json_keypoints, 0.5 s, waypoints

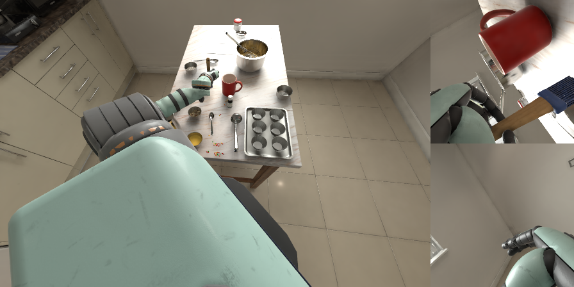R 495 54 1396, 50 83 -25, 85 -53 -8, 81, tips 13 -10 103, 18 89 104, 3 90 105. L 430 610 933, 22 92 -31, -97 24 0, 5, tips 16 -26 90, 15 -51 91, 5 -37 55. Head 52 60. Camera 65 54 1416, 25 39 -89, 78 -62 -5
{"right": {"points": [435.6, -45.5, 1426.2, 452.7, 80.8, 1399.7, 537.7, 27.5, 1391.9], "thumb": [12.6, -10.3, 103.3], "index": [17.8, 89.0, 104.3], "middle": [3.4, 89.6, 105.3]}, "left": {"points": [403.5, 499.1, 970.0, 418.1, 613.0, 933.1, 442.8, 607.0, 933.0], "thumb": [15.8, -25.9, 90.4], "index": [15.4, -50.5, 91.4], "middle": [5.1, -37.4, 54.6]}, "head": [0.900, 1.052]}

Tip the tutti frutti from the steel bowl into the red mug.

{"right": {"points": [435.7, -45.5, 1426.2, 452.8, 80.7, 1399.7, 537.8, 27.5, 1391.9]}, "left": {"points": [409.3, 492.3, 936.8, 419.5, 611.4, 922.4, 439.2, 608.0, 921.9], "thumb": [16.5, -29.6, 89.6], "index": [15.5, -47.3, 89.9], "middle": [5.1, -37.3, 53.8]}, "head": [0.899, 1.050]}
